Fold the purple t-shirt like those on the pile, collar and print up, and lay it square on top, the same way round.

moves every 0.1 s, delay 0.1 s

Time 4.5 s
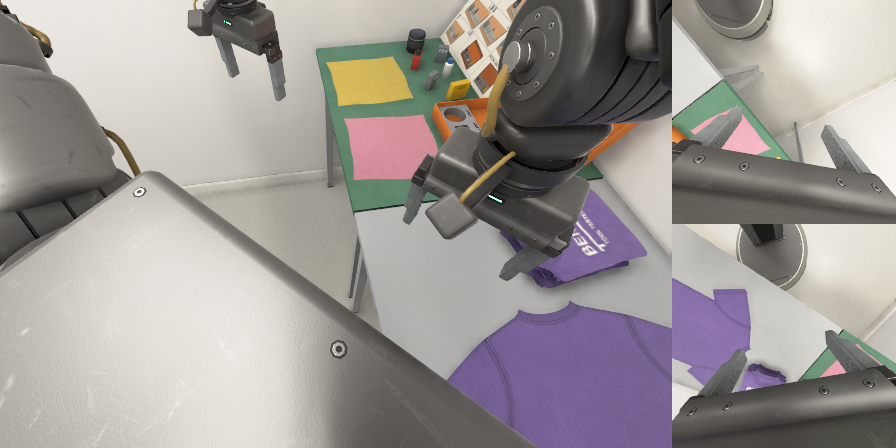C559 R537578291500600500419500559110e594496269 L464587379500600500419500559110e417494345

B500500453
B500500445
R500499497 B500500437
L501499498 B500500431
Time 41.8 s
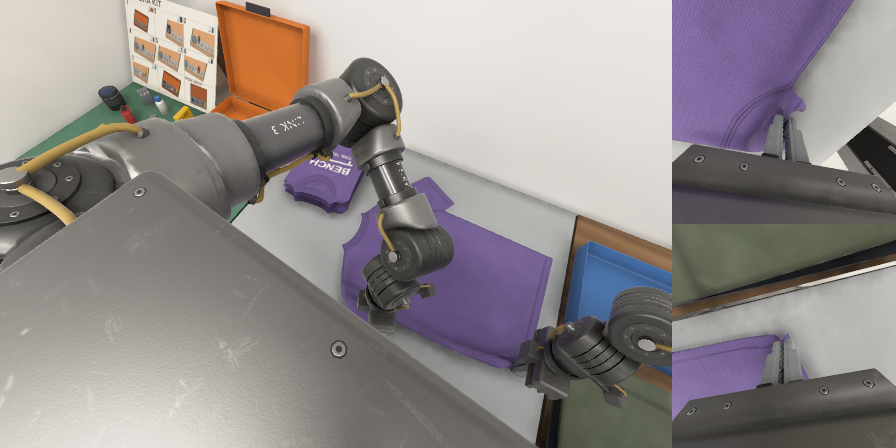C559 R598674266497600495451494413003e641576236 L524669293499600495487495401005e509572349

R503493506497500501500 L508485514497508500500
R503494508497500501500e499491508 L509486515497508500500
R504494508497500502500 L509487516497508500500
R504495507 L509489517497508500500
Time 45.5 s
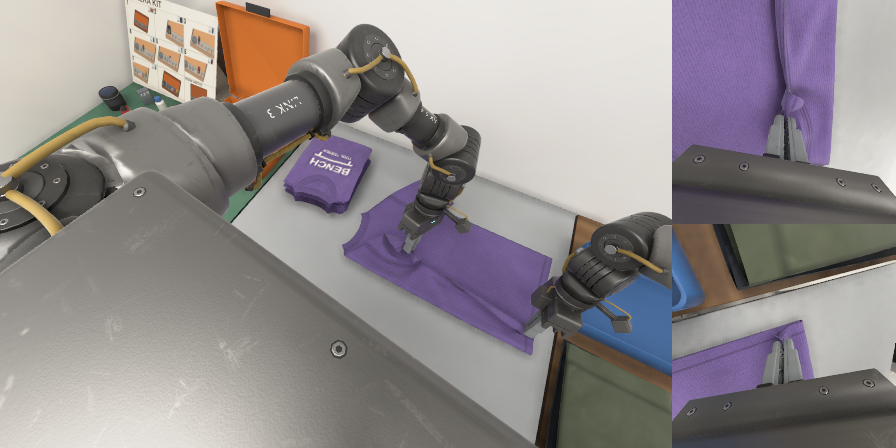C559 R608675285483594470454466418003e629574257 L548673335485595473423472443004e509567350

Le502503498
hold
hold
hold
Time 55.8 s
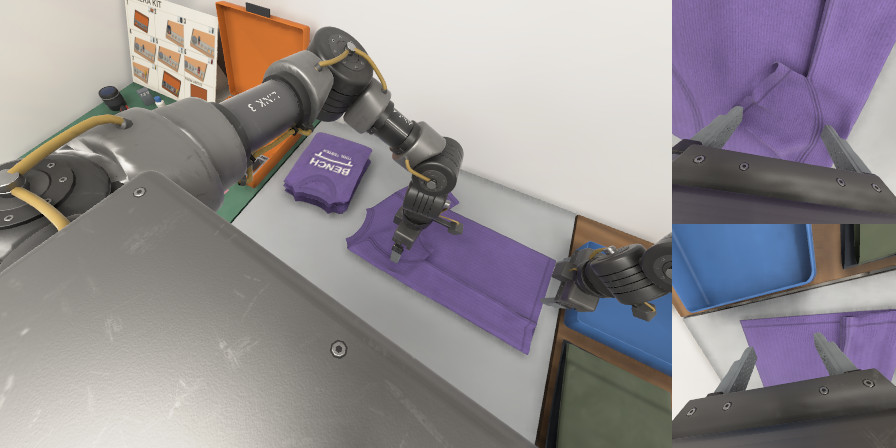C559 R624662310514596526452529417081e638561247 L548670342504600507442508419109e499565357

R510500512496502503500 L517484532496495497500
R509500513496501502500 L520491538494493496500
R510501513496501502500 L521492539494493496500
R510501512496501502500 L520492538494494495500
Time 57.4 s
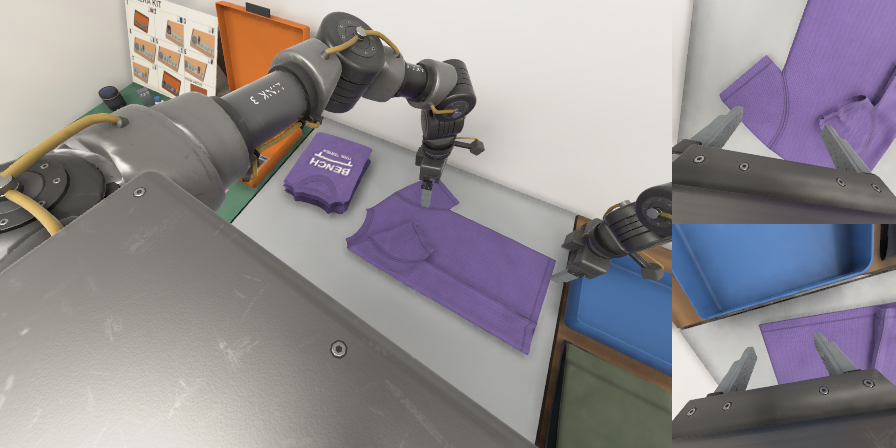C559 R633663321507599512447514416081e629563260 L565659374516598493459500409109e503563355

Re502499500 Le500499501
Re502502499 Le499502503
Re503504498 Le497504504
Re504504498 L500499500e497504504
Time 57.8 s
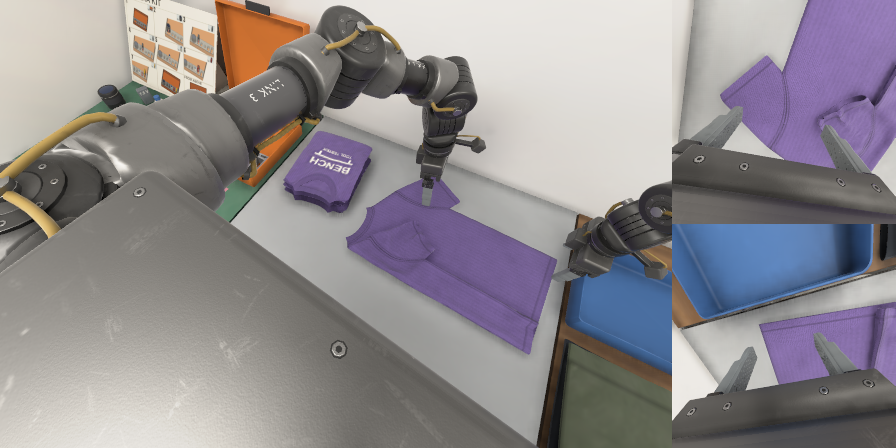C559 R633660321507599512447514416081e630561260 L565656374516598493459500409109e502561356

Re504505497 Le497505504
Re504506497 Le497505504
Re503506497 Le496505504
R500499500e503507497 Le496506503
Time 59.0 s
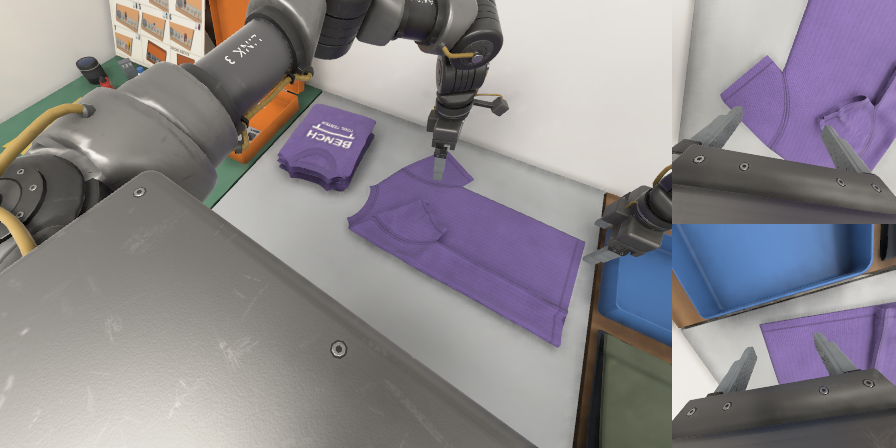C559 R633634321507599512447514416081e633543256 L565630374516598493459500409109e498543359

R500500500e500505499 Le499505500
Re500504499 Le500504499
hold
hold
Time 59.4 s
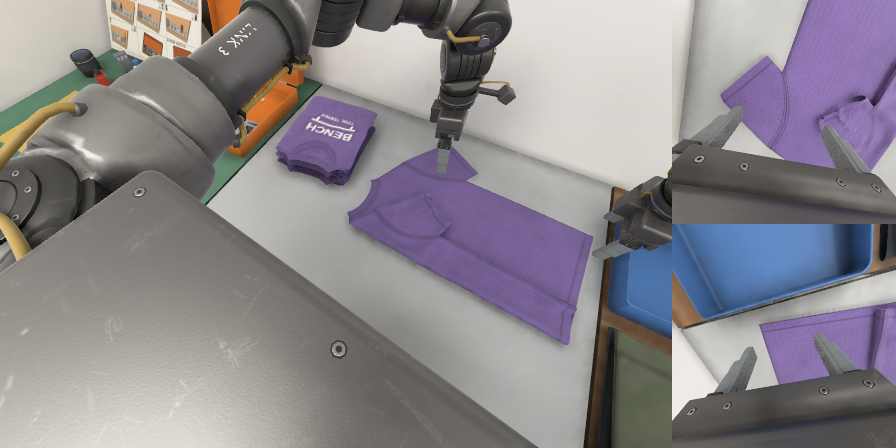C559 R634629321507599512447514416081e633540256 L565625374516598493459500409109e498540359

L500500500
hold
hold
R501505502499500501460 L505506508499496499460
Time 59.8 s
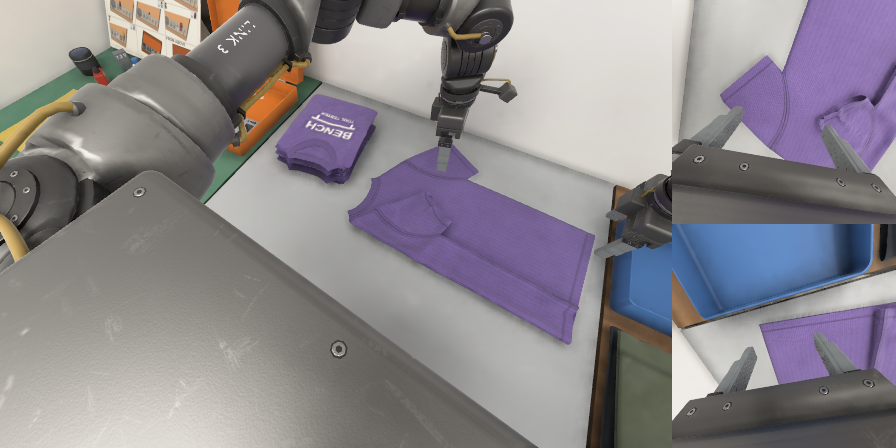C559 R634629321507599512447514416081e633539256 L565625374516598493459500409109e498539359

R503508505497500502460 L510511515499493497460
R504511507496500502460 L513514520499491495460
R504511507496500502467 L514513521499491495460
R503510506497501502500 L513513520499491495460
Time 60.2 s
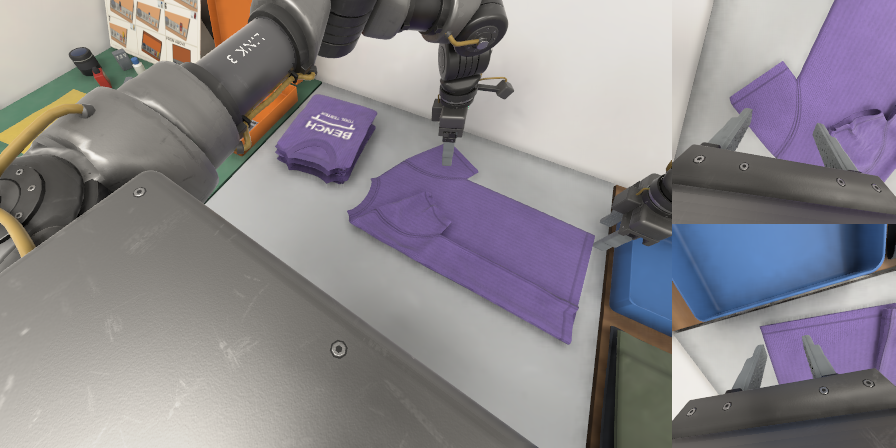C559 R635632324504600507447508416036e629542261 L570630381522597493469500405071e501545357

R504509506497501501500 L514513519499491495461
R505510505497501501500 L513513519499491495500
R504511506496500502500 L514513520499491495500
R504511506496500502500 L513514521499491495500
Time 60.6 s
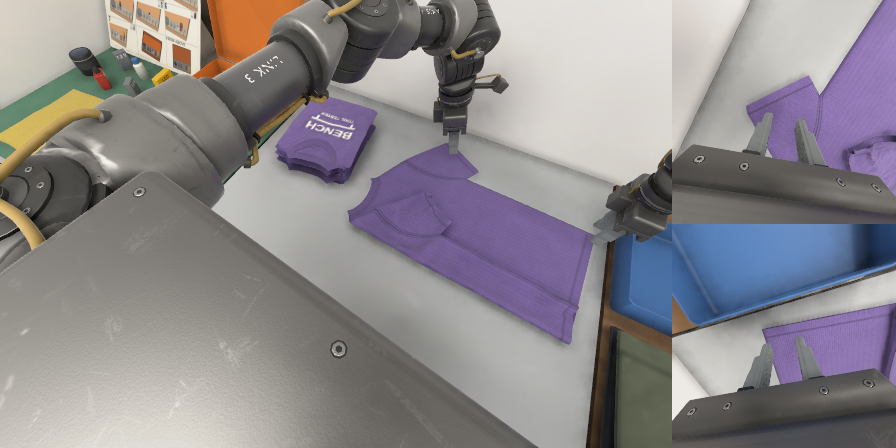C559 R636637326501600503446503416032e624546267 L575635389529596495481500402032e507553353

R503510507497500502500 L513514519499491495500
R502512504 L508514512
R501514501 L504515504
R500514500 L501514501
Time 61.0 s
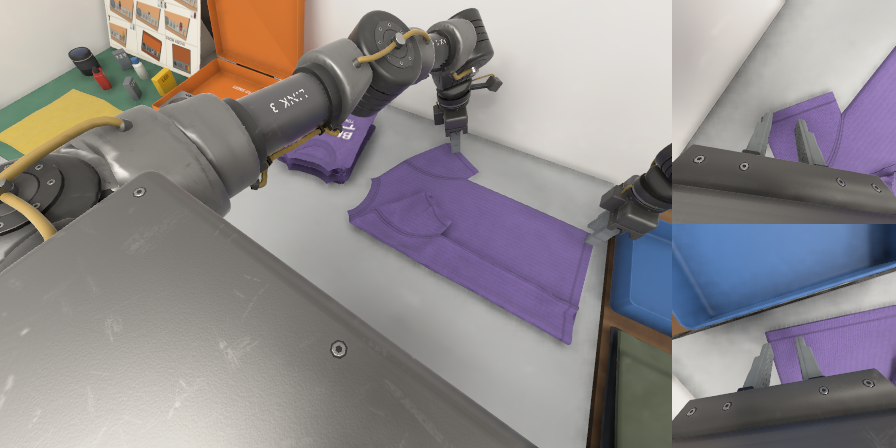C559 R637641328500600500446500416032e618551272 L578641394533594496489500401032e514561347

R500512500 L500512500
R500508500 L500508500
R500505500 L500506500
R500503500
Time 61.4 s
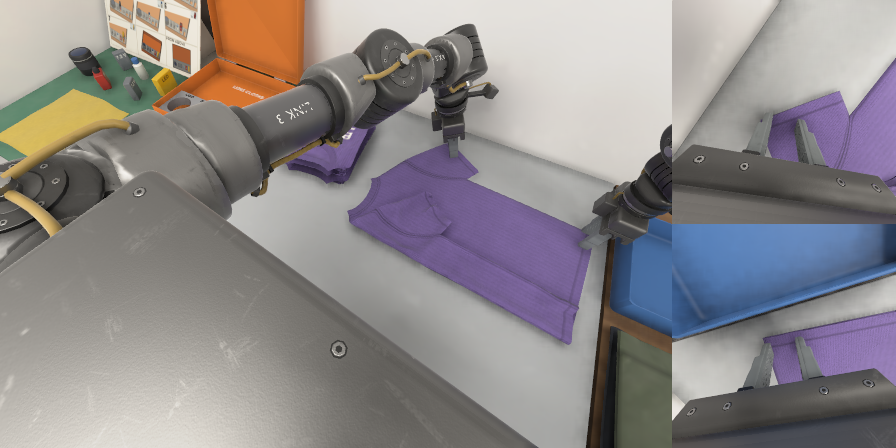C559 R638645328500600500446500416032e617554273 L579644394534594496489500401032e515564346

hold
L500504500
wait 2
R498502497500500500490 L499504497500500500490
R497502495500500500490 L499503494500500500490e496498503
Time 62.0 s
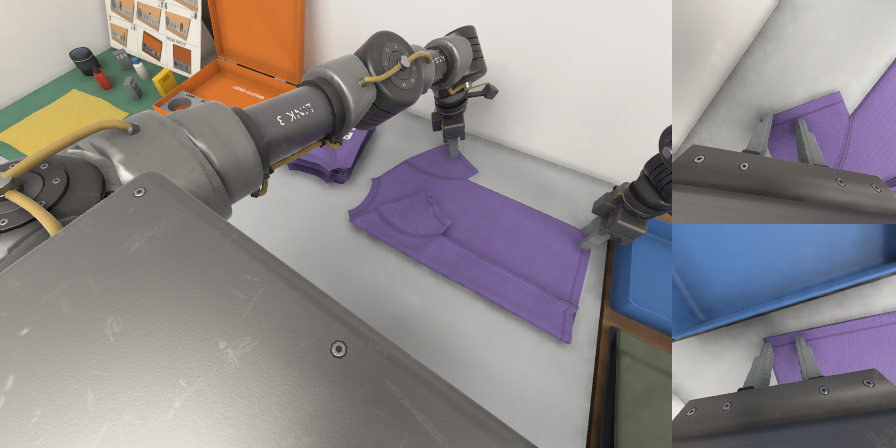C559 R638645328500600500446500416032e618554273 L579644394534594497489500401032e515564347

R497502496500500500490 L499503494500500500490
R499502499500500500492 L500503496499500500490
L500503499499500500493
hold
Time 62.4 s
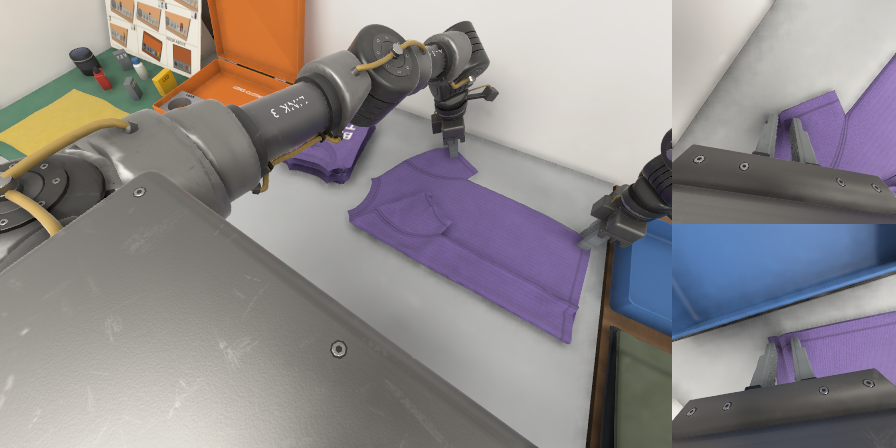C559 R637645327500600500446500416015e619553272 L579644393535594496489500401015e514564347

hold
L499503500500500501500
hold
R500502500500500500503
L500503500500500500503
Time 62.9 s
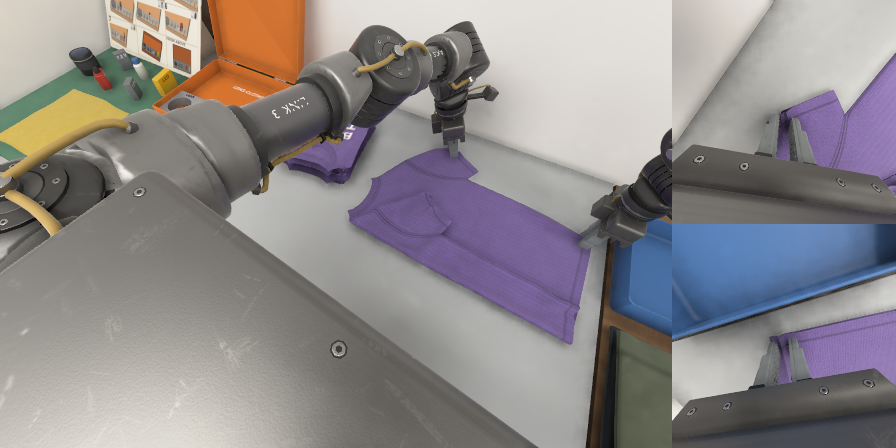C559 R636645327500600500446500416015e619553272 L579644393534594496489500401015e514564347

hold
R501502500500500500497
hold
L499503500500500501497
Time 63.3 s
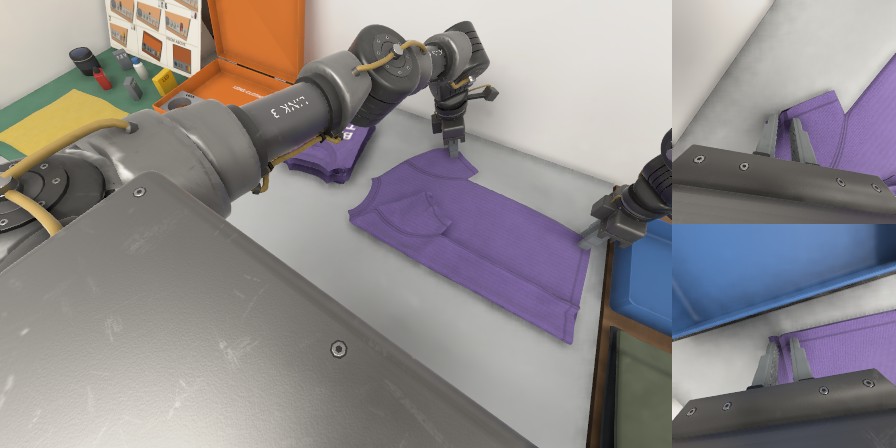C559 R637645327500600500446500416018e620553271 L579644393534594496489500401018e514564347

R500502499500500500492 L499503499500500501491
R498502497500500500493 L499503496500500500491
R497502496500500500495 L499503495500500500494
hold
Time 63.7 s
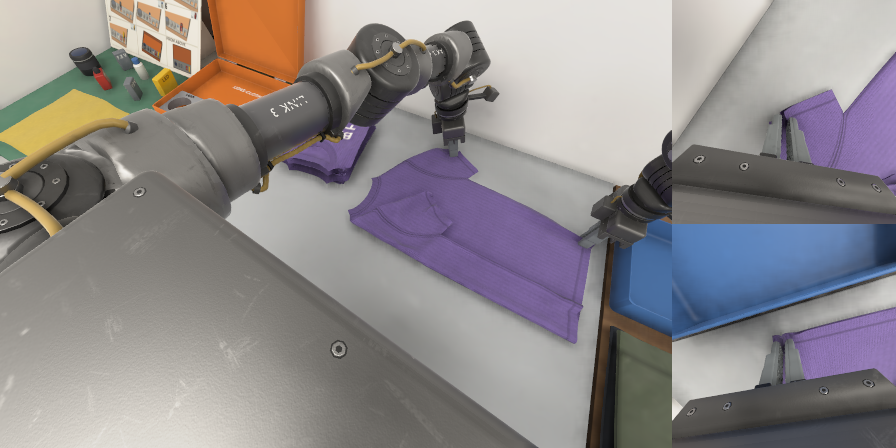C559 R636645326500600500446500416006e621553270 L578644392535594497489501401008e512563349

hold
hold
hold
hold
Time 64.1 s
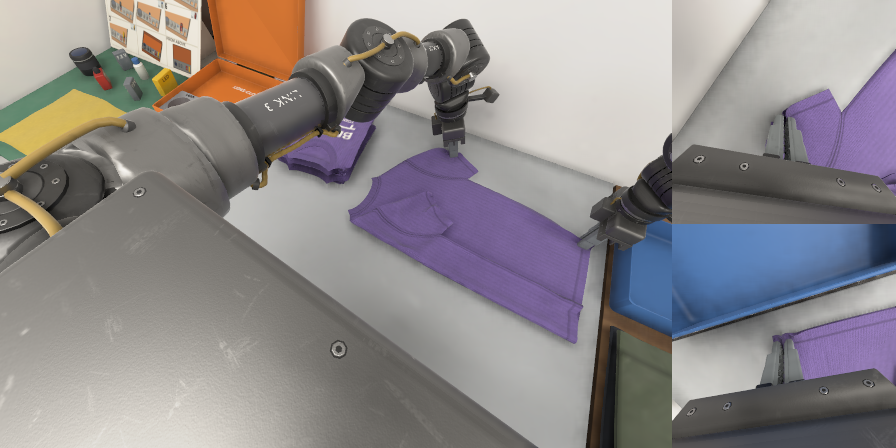C559 R636645325500600500446500416004e621553270 L578644391534594497489500401004e512563349

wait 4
R500501500 L499497499501502501500
R500499500501500500500 L499491498502504501500
R500496499502500499500 L498484497503505501500
R499494498503500499500 L496480494504506501500
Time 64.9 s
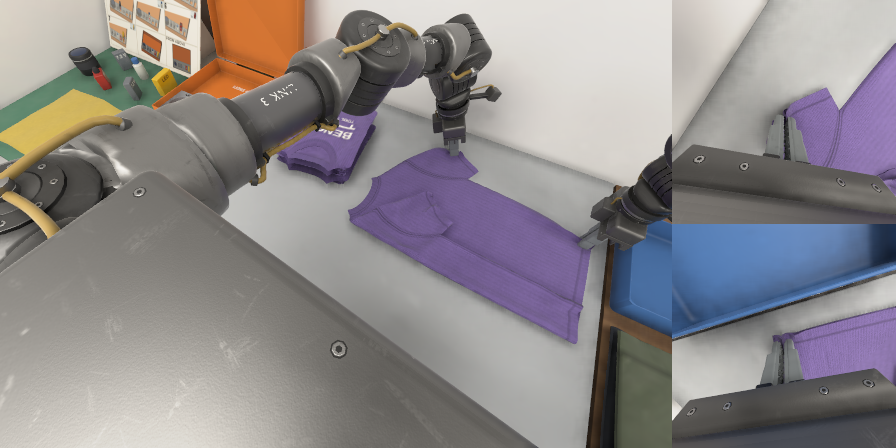C559 R635644325501600501446501416004e623552268 L578641390533594497485503401004e509559351

R498492497503500498500 L494477492504507501500
R497492496503500498500 L493479489504507501500
R498493496 L492480488504507501500
R498494496503500499500 L491482487504507501500
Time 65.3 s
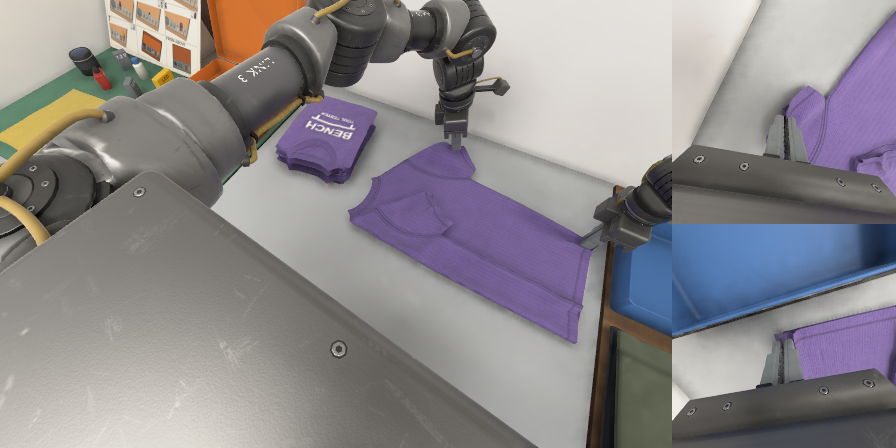C559 R635641324503600505446506416004e627549264 L575633387532595500475508403004e500552358

R497494495503500499500 L491484486503507501500
R496494495503500499500 L490485485503506501500
R496494495502500499500 L489486483503506501500
R496495495502500499500 L489488483503505501500
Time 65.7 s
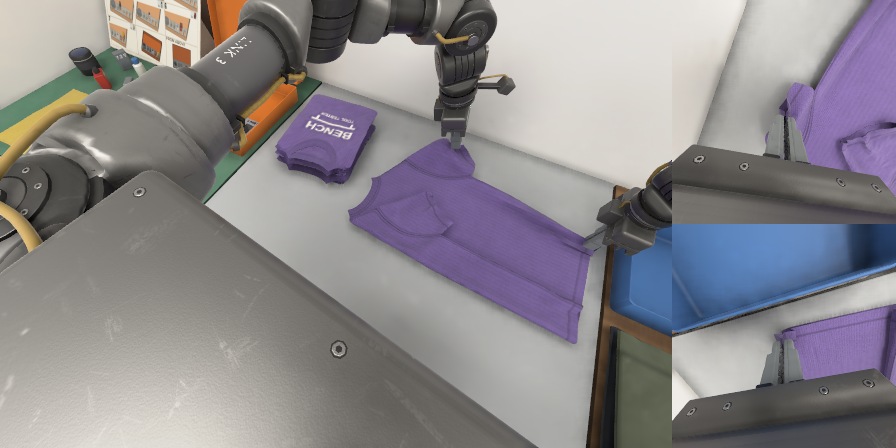C559 R633639322504600509446510417004e631547259 L571626381531595502467513406004e493546362

R497496494502500499500 L489489483503505501500
R497496494502500499500 L488490482503505501500
R496496493502500499500 L488491481503506501500
R496496494502500499500 L488492481502506501500
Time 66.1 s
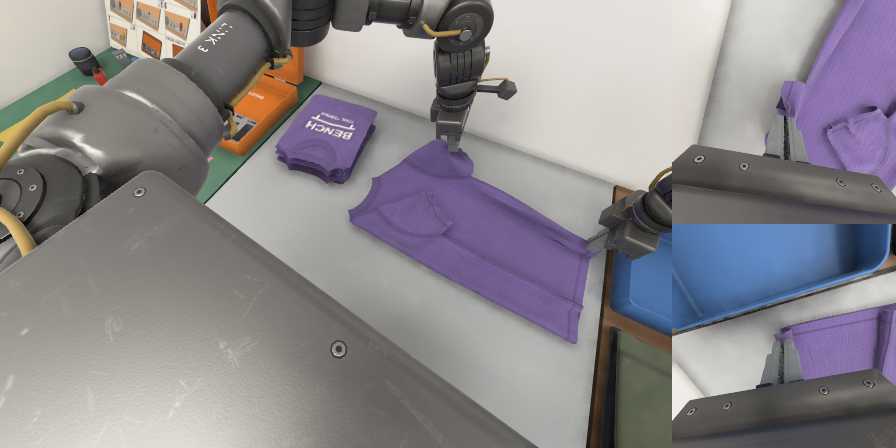C559 R632637319506599511446513417004e634546255 L567622373530595504460517410004e487542364

R496497494502500499500 L487493481502505501500
R496497494502500499500 L487494482503505501500
R496498494502500499500 L487496481503505501500
R496498494502500499500 L488496481503505501500
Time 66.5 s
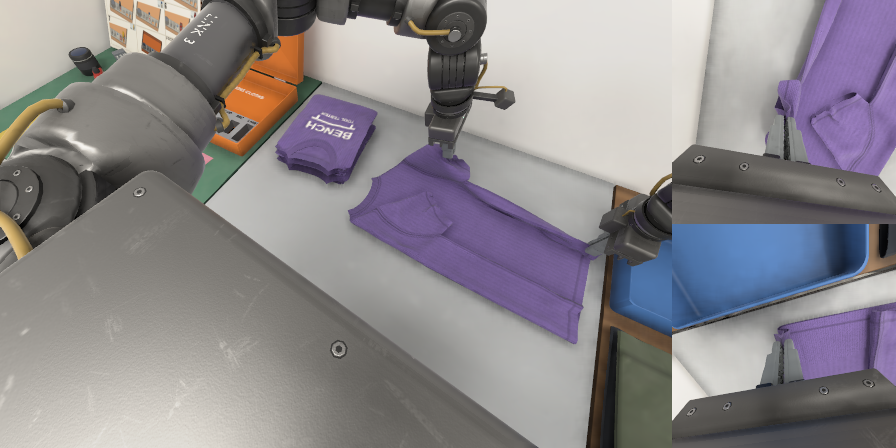C559 R630636317507599514446516417004e636545252 L562620366529595506454520414004e482540365

R496498493502500499500 L488497480503505501500
R496498494502500499500 L487498480503505501500
R496499494502500499500 L487500480503505501500
R496499494502500498500 L487500480503506501500
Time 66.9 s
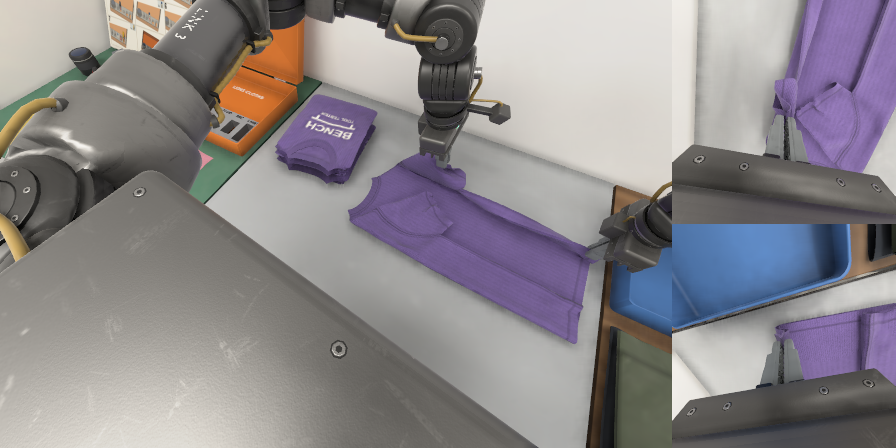C559 R629636315509598517446519418004e638545249 L557619358528596508447523418004e480539366

R496500493502500498500 L488501481503506501500
R496500493502500499500 L487503481502506501500
R496501493502500499500 L487504481503505501500
R496501494502500499500 L487505481503505501500
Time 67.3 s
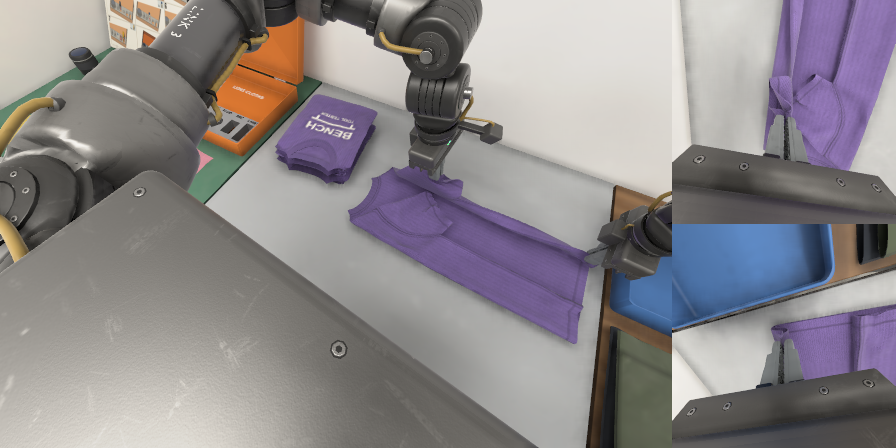C559 R627636312511598519447522418004e640545246 L552620350528595510441526424004e479538366

R495501494502500499500 L488507481503506501500
R496501495502500499500e503498494 L488508482503506501500
R496502495502500499500e502498496 L489509483503506501500
R497502496502500499500 L490509486503505501500
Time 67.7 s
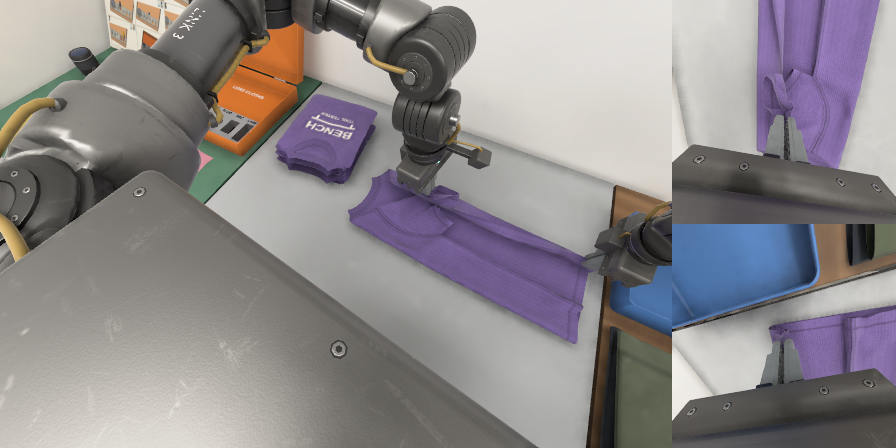C559 R626636310512597522447525419004e641545244 L547623343528595512435528430004e480539366

R498502496502500499500 L493508489502504501500
R499502497 L495506492502503501500
L498503495
L499501498
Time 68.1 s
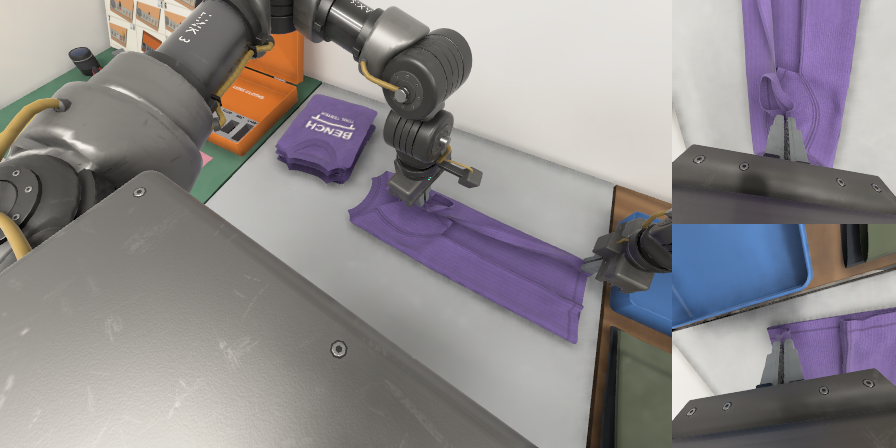C559 R625637309513596524447527419004e641545243 L545625340528595514431530434004e481540366

hold
hold
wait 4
R499500500501500499500 L499501500500501500500
R499501500 L498506498501503500500
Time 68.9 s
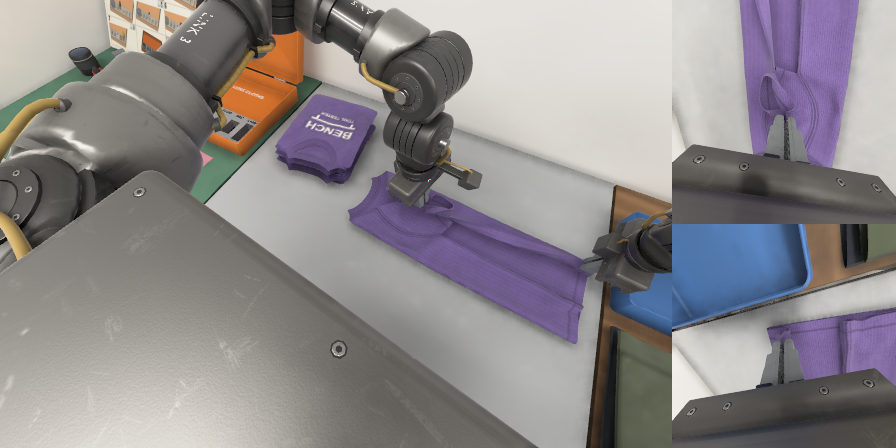C559 R625637309513596524447527419004e641545243 L545626340528595514431530434004e481541366

R500504499502500499500 L497511496503504500500
R501505499502500499500 L497514495504505501500
R501505499502500499500 L497514494504506501500
R500504499502500499500 L497514494503506501500
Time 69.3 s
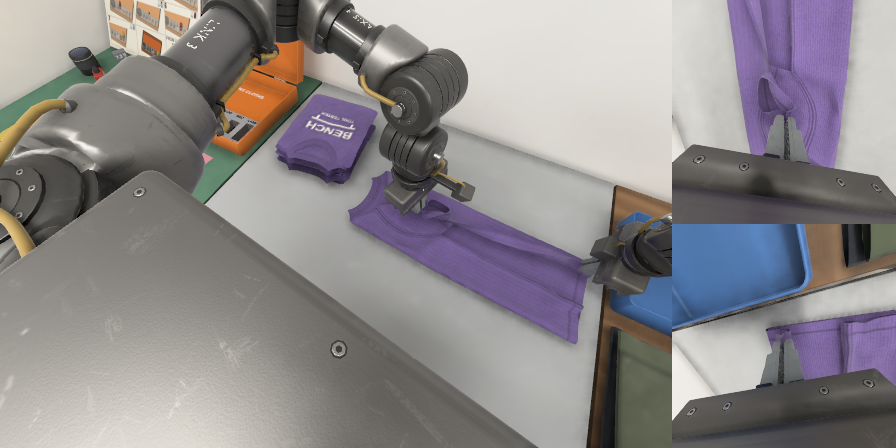C559 R625639308514595526448530420004e642547242 L544631338528595516427532440003e483544366

R500505499503500498500 L497514494503506501500
R499505499503500498500 L497514495503506501500
R500505499 L497513495503505501500
R500503499501500499500 L498508497502503500500
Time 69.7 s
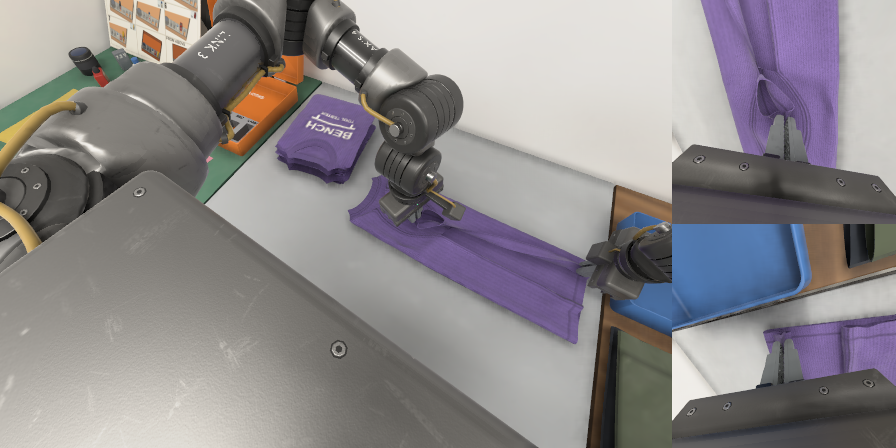C559 R625641308516594529448533421004e643549241 L543636336528594518422533447003e485548365

hold
hold
hold
hold
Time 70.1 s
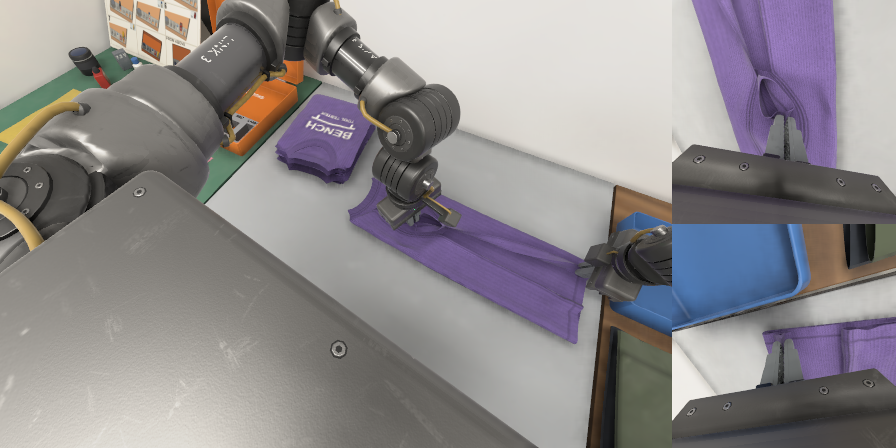C559 R625641308517594530448534421004e643549241 L542637335528594518421534448003e486549365

R500499501500500500540 L500500500500500500540
R501497501500500500540 L500499501500500500540
R501496502500500500540 L500497501500500500540
R501495501500500500529 L501494501500500500531
R500493500 L501493500
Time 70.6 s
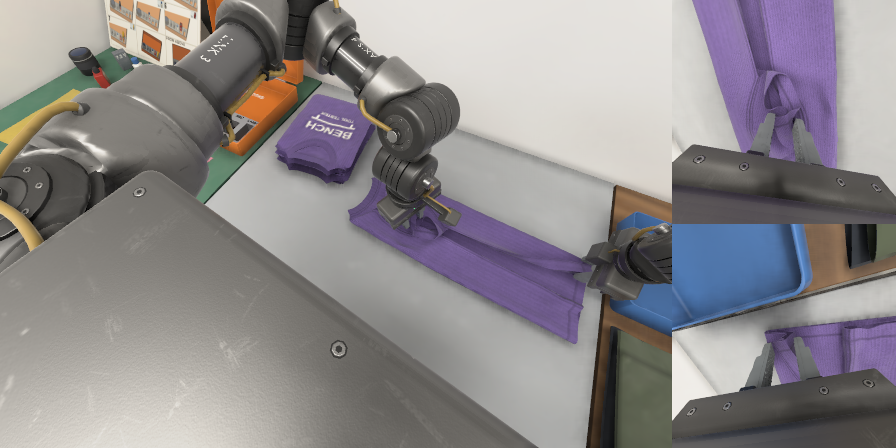C559 R625640308517594529448534421043e643548241 L542636336528594518421533448041e485548365

R499490499 L500490499
R499487498 L499487498e503483498
R498483497 L498483497e503473497
R498480496 L497480496e503472496
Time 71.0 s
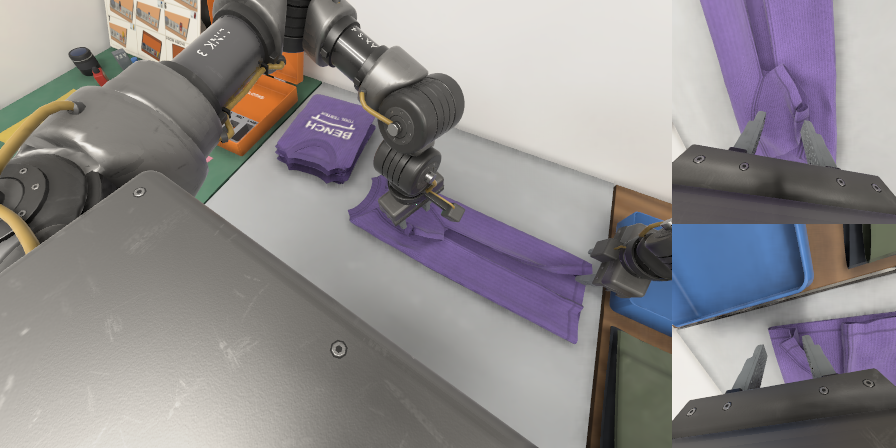C559 R625636308517594529448534421051e643545240 L542632335528594518421533448050e486542364

R497478495 L497478495
R498480496 L497480496
R498487498 L498487498
R499495499
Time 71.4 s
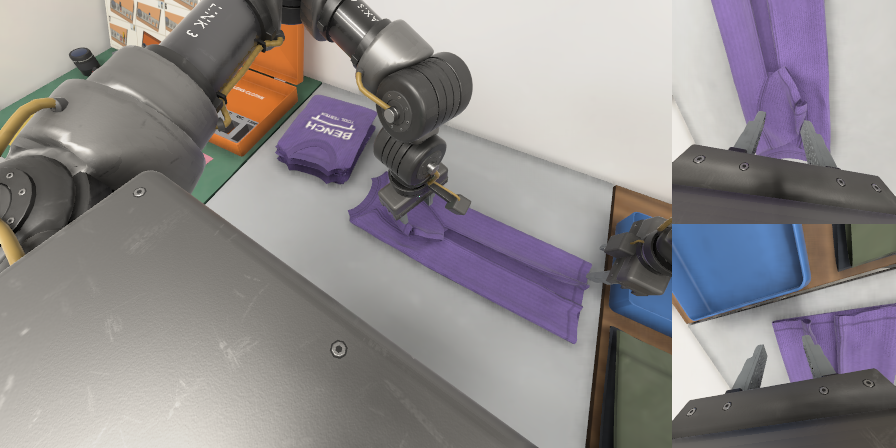C559 R624628307517594530448534421051e643540238 L541624334528594518421534448050e486534363

hold
hold
hold
R500499500 L500498499
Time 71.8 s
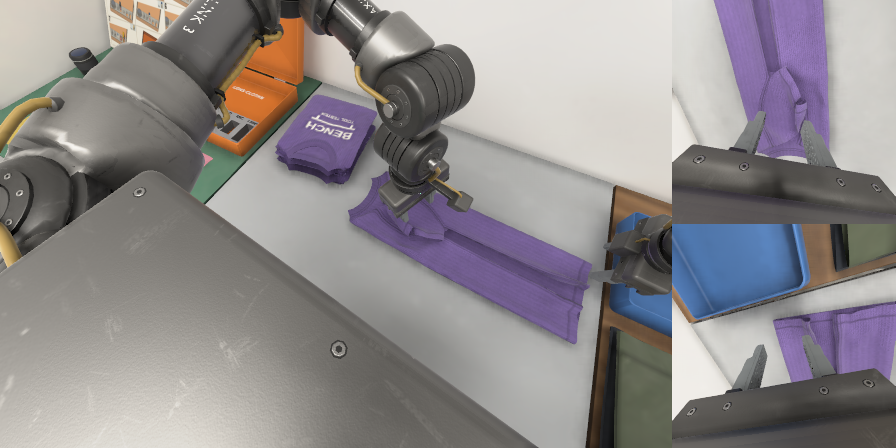C559 R624627306517594529448534421051e643540238 L541624334528594518421533448050e486534363

R500494500e500493499 L500494500e501493499
R500487500e500485499 L500487500e501486499
R500479500e500479499 L500479500e501479500
R499474499e500475499 L499473499e500475500
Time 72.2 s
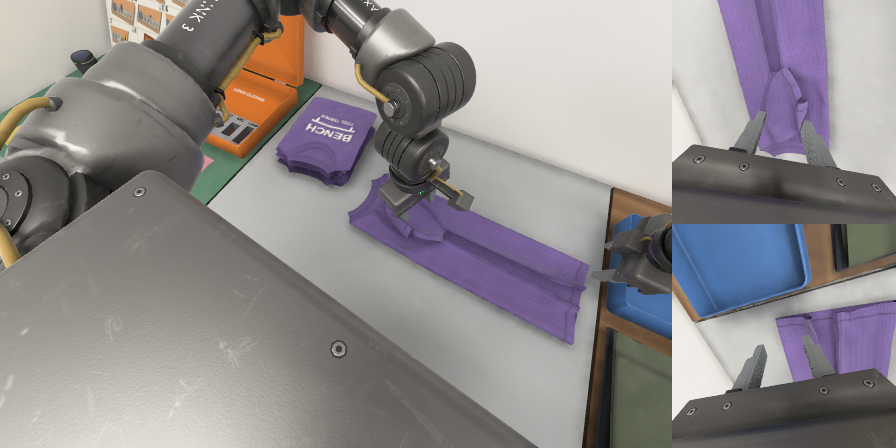C559 R624627306517594530448534421051e643539238 L541623334528594518421533448050e486533363

R499471500e500473499 L500471500e500472499
R500474500e500475499 L500474500e500474500
R500475500e500476499 L500476500e500476500
R500477500e500477499 L500477500e500478500
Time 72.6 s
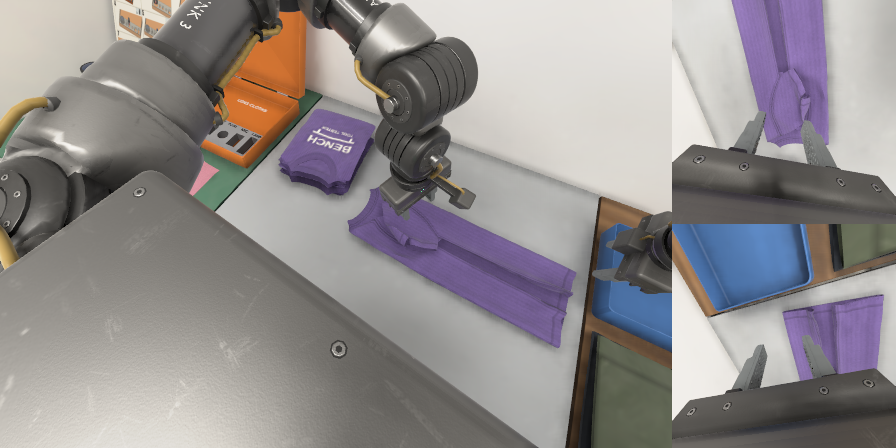C559 R624625306517594529448534421051e643539238 L541622334528594518421534448050e486532363

R500479500e500478500 L500479500e501479500
R500479500e500478500 L499478500e501478500
R500476500e500476499 L499476500e501476500
R500475500e500475499 L500475500e500476500
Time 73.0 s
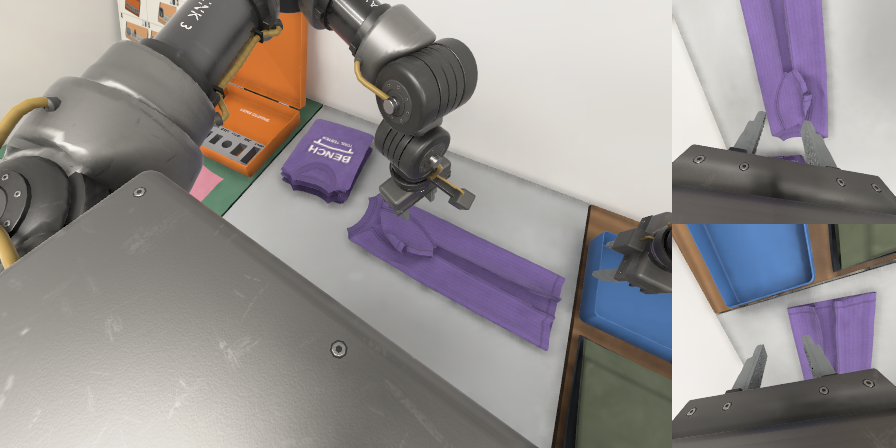C559 R624626306517594530448534421051e643539238 L541622334528594518421533448050e486532363

R500476500e500476499 L500477500e501477500
R500478500e500477500 L500479500e501478500
R500482500e500480500 L500482500e502481500
R500488500e500486500 L500487500e502487500
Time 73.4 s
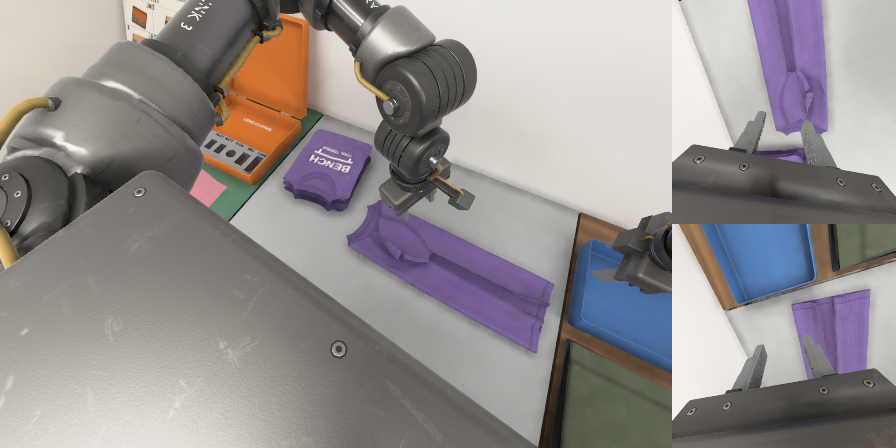C559 R624626306517594530448534421051e643539238 L541623334528594518421533448050e486533363

Re500493500
hold
L500500500
hold
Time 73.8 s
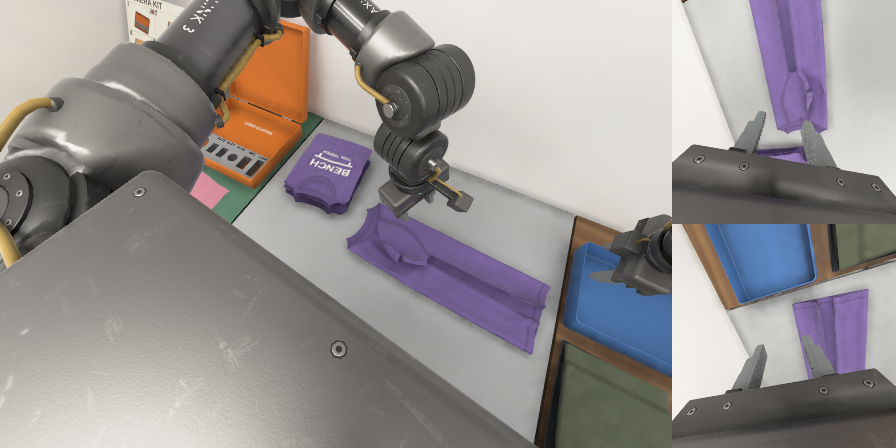C559 R624627306517594529448534421051e643539238 L541623334528594518421533448050e486534363

R499499500
hold
B502500493
B505500477
R501500499 B509500459
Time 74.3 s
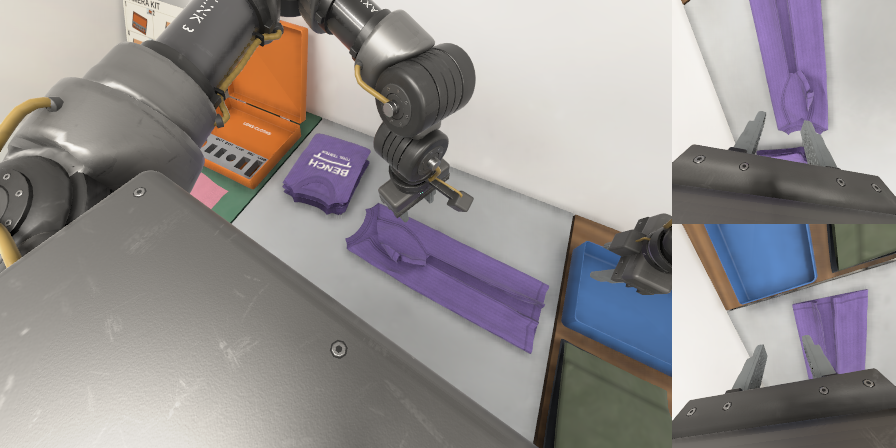C559 R624627306517594529449534421051e644539238 L542623334528594518421534448050e487534363

R503501498 L503500499 B512499446
R504501498 B513499443
B512499448
L500499500501501500500 B508500464
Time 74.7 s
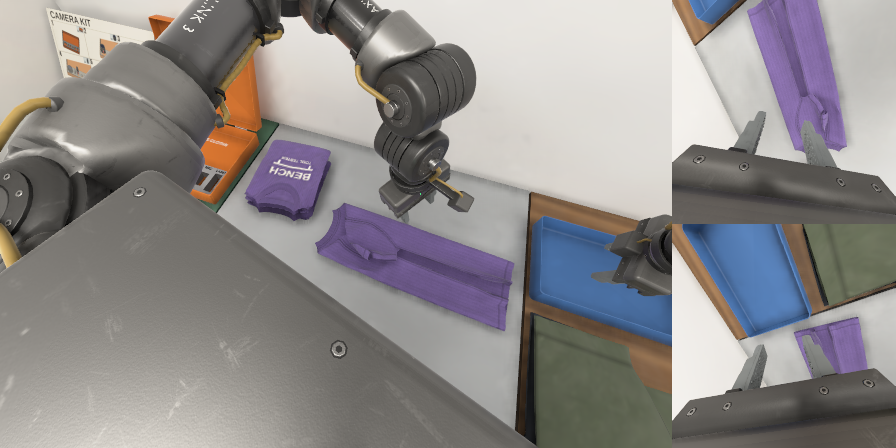C559 R624627306516594529448534421051e642539238 L541623333528594518421533448050e485534363

B504500482
L495499501
R496498502
hold
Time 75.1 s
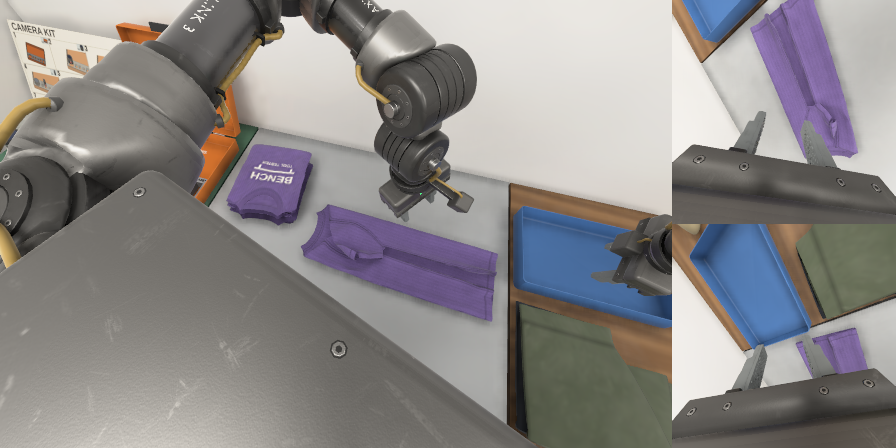C559 R624627306517594530449534421051e644539238 L541623334528594519421534449050e487534363

hold
R502501499
L500500499500499500500
hold
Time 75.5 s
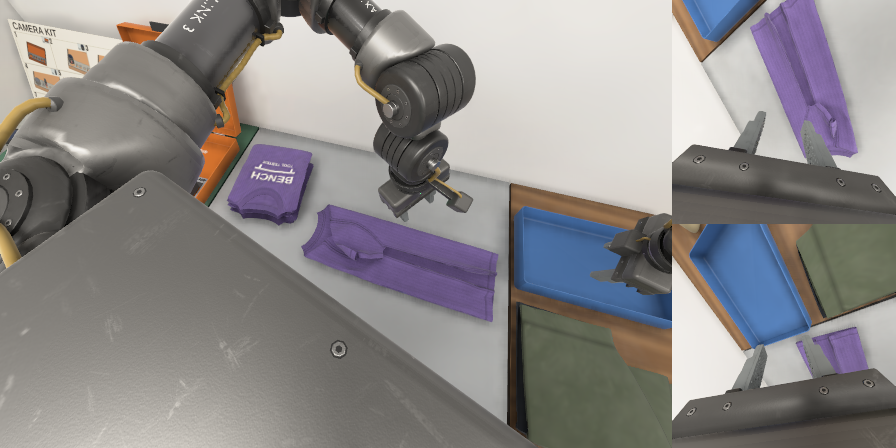C559 R624627306517594529448534421051e643539238 L541623334528594519421534449050e486534363

hold
hold
hold
R498502503499496499486 L504503496499496499486
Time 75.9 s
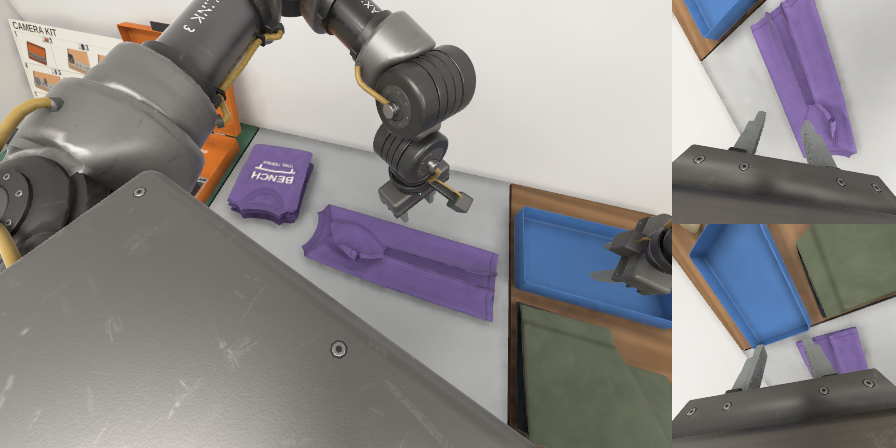C559 R624627306517594529448534421051e643539238 L541623334528594519421534449050e486534363

R495504506497492498500 L508506491498491498500
R492506510495487498500 L513510486497487498500e526499488
R491508512495485497500 L515512485497484497500e531495484
R490509513495483497500 L517513484497482496500e532499483
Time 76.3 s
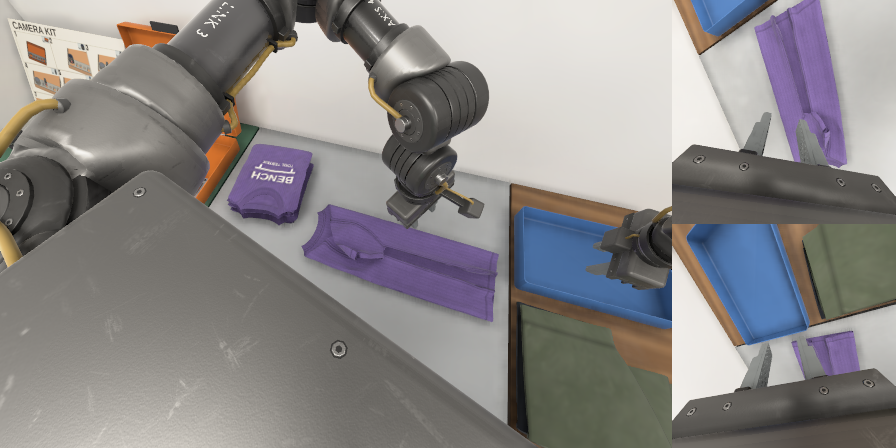C559 R622629310515595527462531413037e641540243 L546627329528594520432534435036e496533359

R490509512495483497500 L516512484496482496500
R490508511494483497500 L516512483496482496500
R490508511494483497500 L515513484496482496500
R490508511495483498500 L515513485496482496500
